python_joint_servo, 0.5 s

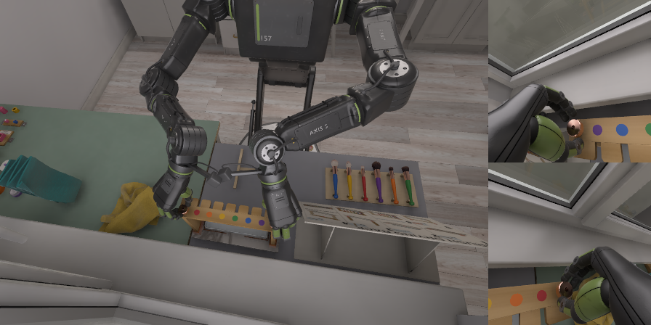R joints 68 24 -57 78 28 -96 71, 634 -192 218, 0 1 -100, 83 -56 0, 19, tips 15 29 124, 24 63 125, 6 63 125, -10 41 57, -21 41 52. L joints 92 11 -99 69 58 -82 92, 630 58 218, 0 0 -100, -88 -48 0, 33, tips 15 -23 124, 24 -70 125, 6 -71 125, -10 -40 66, -21 -40 59. Torso joints 431. Base. Camera 819 71 871, -46 -17 -87, -20 98 -8
right.servo_j([1.184, 0.414, -0.998, 1.358, 0.485, -1.680, 1.237])
right.gripper.move(0.019)
right.move_thumb(0.015, 0.029, 0.124)
right.move_index(0.024, 0.063, 0.125)
right.move_middle(0.006, 0.063, 0.125)
right.move_ring(-0.010, 0.041, 0.057)
right.move_little(-0.021, 0.041, 0.052)
left.servo_j([1.612, 0.187, -1.729, 1.208, 1.005, -1.429, 1.601])
left.gripper.move(0.033)
left.move_thumb(0.015, -0.023, 0.124)
left.move_index(0.024, -0.070, 0.125)
left.move_middle(0.006, -0.071, 0.125)
left.move_ring(-0.010, -0.040, 0.066)
left.move_little(-0.021, -0.040, 0.059)
torso.move(0.431)
base.move(0.000, 0.000, 0.000)

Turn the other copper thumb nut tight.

right.servo_j([1.257, 0.206, -0.997, 1.041, 0.363, -1.938, 1.644])
right.gripper.move(0.005)
right.move_thumb(0.018, 0.039, 0.122)
right.move_index(0.023, 0.058, 0.124)
right.move_middle(0.006, 0.057, 0.123)
right.move_ring(-0.010, 0.042, 0.056)
right.move_little(-0.021, 0.042, 0.051)
left.servo_j([1.589, 0.046, -1.709, 0.999, 1.028, -1.620, 1.824])
left.move_thumb(0.015, -0.022, 0.124)
